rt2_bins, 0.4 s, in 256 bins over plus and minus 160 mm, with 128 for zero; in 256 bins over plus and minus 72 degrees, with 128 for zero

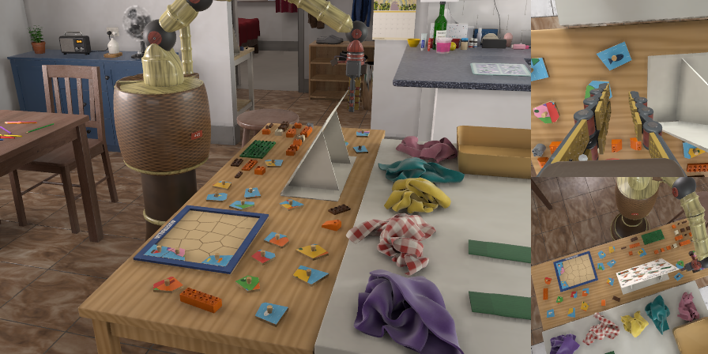R 690 385 186, -2 -1 -100, 35 -94 1, 25. Base. Camera 1700 -1389 725, -59 71 -38, 78 63 -3

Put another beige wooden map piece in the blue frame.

0 147 136 73 128 128 137 206 128 128 128
